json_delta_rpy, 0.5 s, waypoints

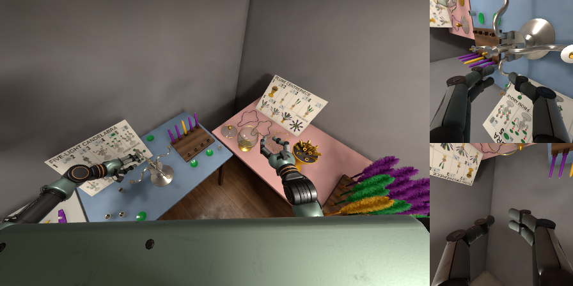R 451 -242 1176, 97 8 -25, -12 98 -17, 23, tips 0 -20 145, 12 20 147, -12 20 147. L 437 399 1007, 54 -43 -72, -46 56 -68, 24, tips 0 21 145, 12 -20 146, -12 -20 147. Base. Camera 121 0 1683, 54 -1 -84, -2 -100 0

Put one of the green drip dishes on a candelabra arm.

{"right": {"position": {"x": 0.1, "y": 0.3, "z": 0.0}, "rotation": {"roll": 0.2, "pitch": 0.5, "yaw": 0.3}, "grip": 0.19, "thumb": {"thumb_x": 0.0, "thumb_y": -0.7, "thumb_z": 0.0}, "index": {"index_x": 0.0, "index_y": 0.1, "index_z": 0.0}, "middle": {"middle_x": 0.0, "middle_y": -0.1, "middle_z": -0.1}}, "left": {"position": {"x": -68.8, "y": -36.6, "z": 6.9}, "rotation": {"roll": 14.7, "pitch": 5.7, "yaw": -22.7}, "grip": 0.52, "thumb": {"thumb_x": 0.0, "thumb_y": 21.7, "thumb_z": 0.1}, "index": {"index_x": 0.0, "index_y": -21.6, "index_z": 0.1}, "middle": {"middle_x": 0.0, "middle_y": -21.3, "middle_z": 0.0}}, "base": {"forward": -0.1, "left": -0.1, "turn_left": 0.0}}
